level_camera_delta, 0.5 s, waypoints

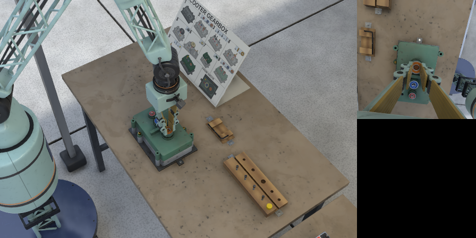R -39 1407 1030, 0 100 0, -84 0 -55, 22. Camera 1547, 0 80 60, 100 0 0

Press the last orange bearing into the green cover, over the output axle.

R498531500500500500500
